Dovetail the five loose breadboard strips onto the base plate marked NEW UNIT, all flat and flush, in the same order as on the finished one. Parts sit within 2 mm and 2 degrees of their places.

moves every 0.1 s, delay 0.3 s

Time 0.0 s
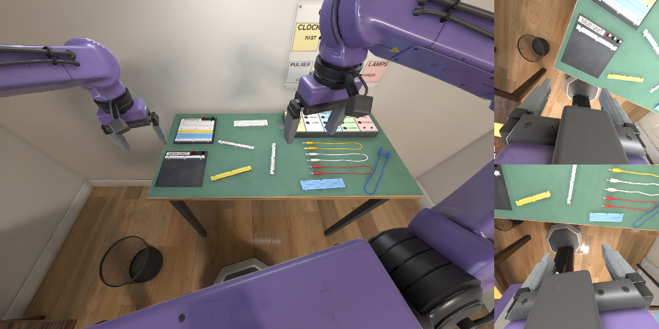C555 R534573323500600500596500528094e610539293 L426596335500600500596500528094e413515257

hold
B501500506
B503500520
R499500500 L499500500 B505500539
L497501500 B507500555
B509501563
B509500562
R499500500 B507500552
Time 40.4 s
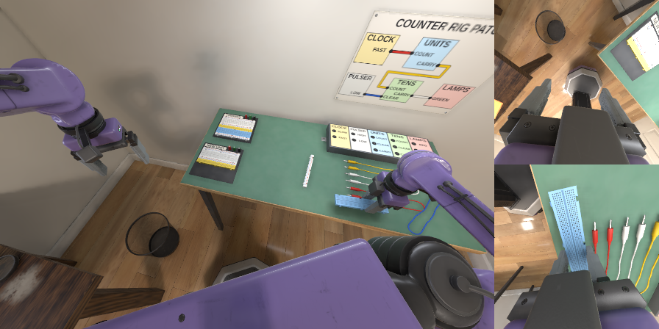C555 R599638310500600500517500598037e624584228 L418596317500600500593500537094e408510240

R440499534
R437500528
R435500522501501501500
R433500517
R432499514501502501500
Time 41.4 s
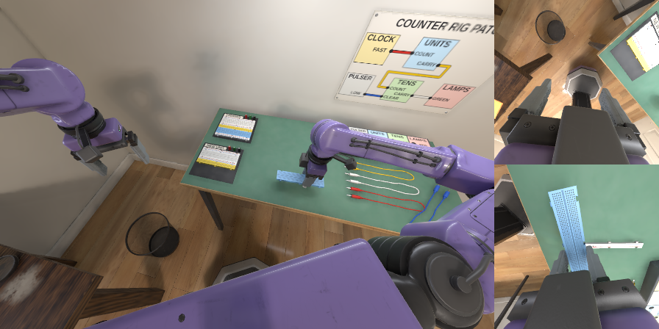C555 R549636331501600500520500598037e623572288 L418596317500600500593500537094e408510240

R432500512500501501500
R432500512
R432500512501502501500
R432499513e436497532
R431499512
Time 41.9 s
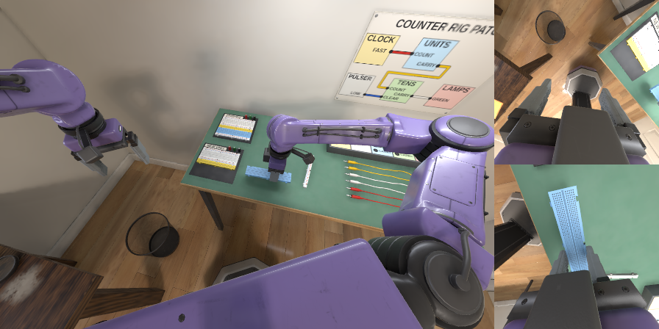C555 R521636335501600499521501598037e603567313 L418597317500600500593500537094e408510240

R432500512500501501500
R432501513e436501515
R434503513e437505510
R441507512501501501500e442511506
R451511510
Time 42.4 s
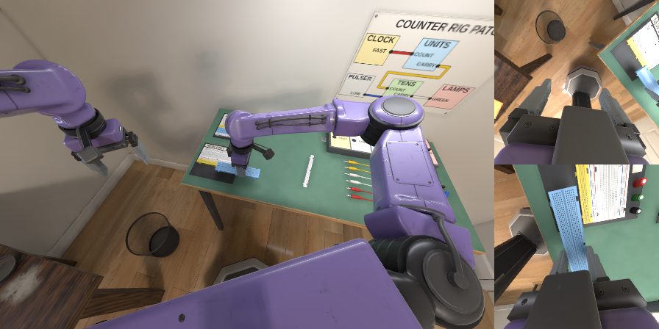C555 R492637340501600499523500597037e576565326 L418597317500600500593500537094e408510240

R467514508
R480513506
R492510504
hold
hold
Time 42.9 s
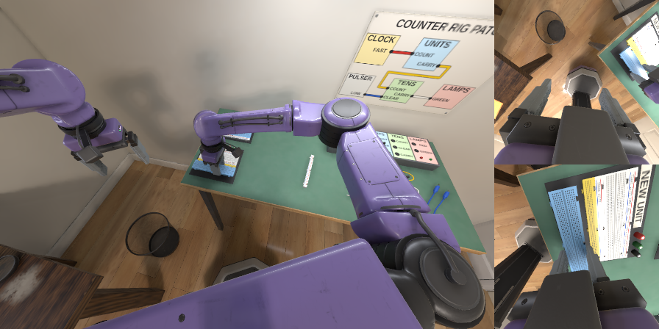C555 R471640344501600499524500597037e553568328 L418596317500600500593500537094e408510240

hold
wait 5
R500502502
R500504503
R501506504
R501507504
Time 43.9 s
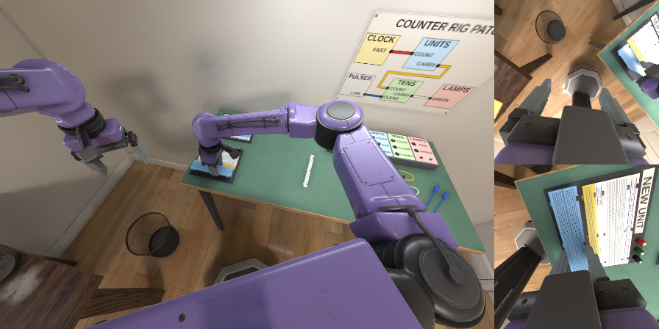C555 R470642344500600500524500597037e550570328 L418596317500600500593500537094e408510240

R501507504
R501507503
hold
R501503502
R501501502
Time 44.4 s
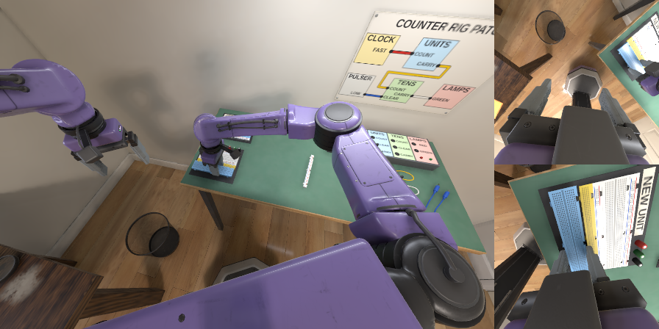C555 R470645346500600500524500597037e550571328 L418596317500600500593500537094e408510240

hold
R500501502
R500502501
R500503501
R500504500
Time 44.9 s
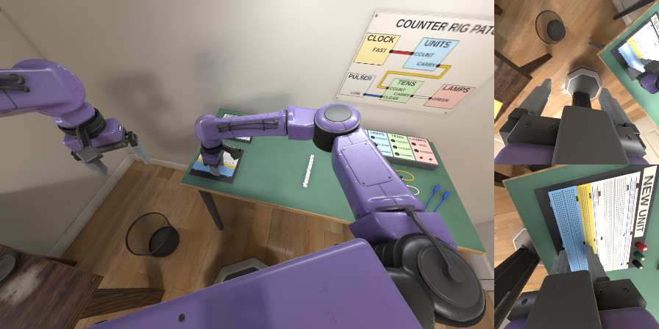C555 R470646347500600500524500597037e550572328 L418596317500600500593500537094e408510240

hold
hold
hold
R500501500500500500510
R500501500500500500507
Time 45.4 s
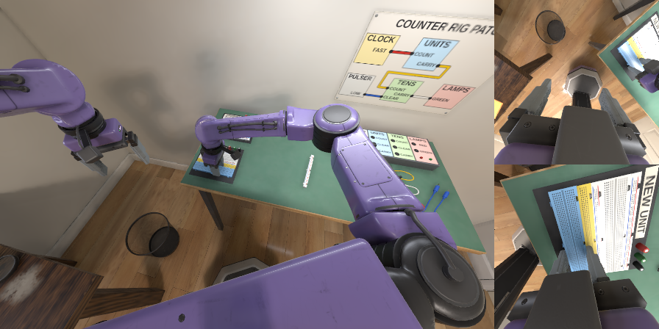C555 R470647347500600500524500597037e549572328 L418596317500600500593500537094e408510240

hold
hold
R500499499
R500496498
R499495495
R498496492e501499500
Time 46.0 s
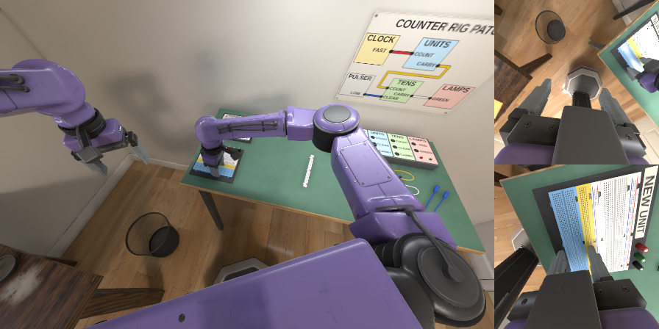C555 R470647347500600501524499597044e549572328 L418596317500600500593500537094e408510240

R498500491e500501500
R499504494e501504500
R500506498
R500505500
hold
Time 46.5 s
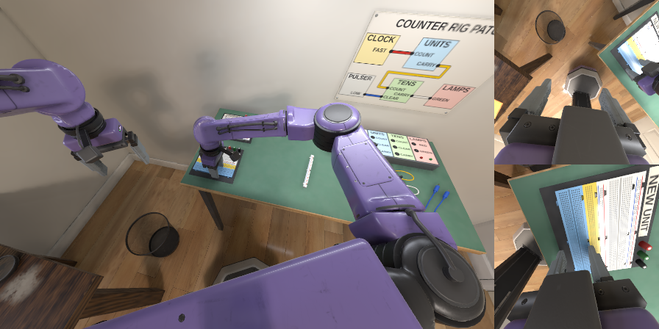C555 R470646344500600500524500597044e550571328 L418596317500600500593500537094e408510240

hold
R500496500
R502489500
R509478500500502500500
R520471500500505500487e524483500
R537473499500512500500e540481499
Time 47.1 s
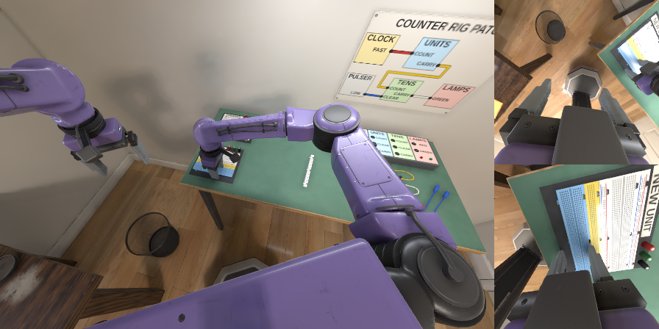C555 R470646344500600500524500597044e550572328 L418596317500600500593500537094e408510240

R553480499499520500500e551483497
R564489499499530500500e560484493
R568496499499538500500e561487489
R569499498500543500500e561489484
R569500498500544500500e561491479
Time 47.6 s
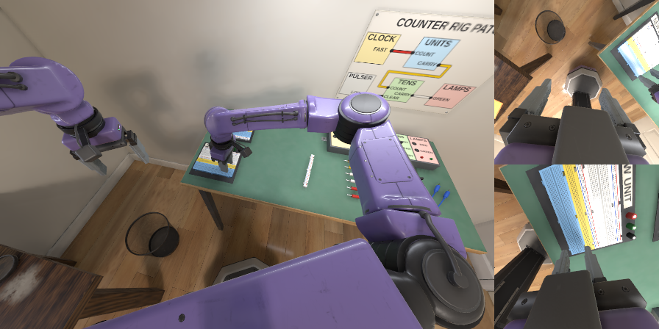C555 R482636344500600500538500593031e561565328 L418596317500600500593500537094e408510240

R569500498499545499500e559493475
R569500498499545500500e557497471
R569500498499545499500e556500467
R569500498499545499500e554504463
R569500499500545499500
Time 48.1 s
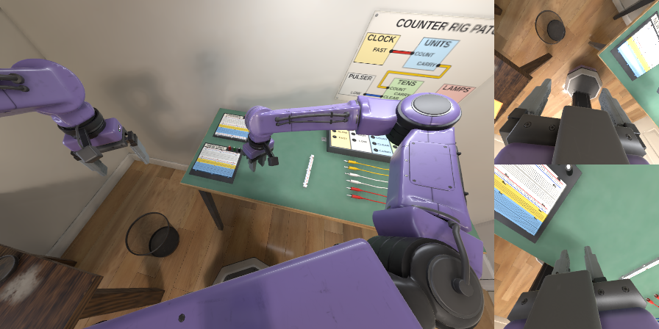C555 R513636344499600500587500549031e591560319 L418596317500600500593500537094e408510240

R569501499500545500500
R568504498500541500500
R565509498499536500500
R555517498499527499500
R543523499499518499500
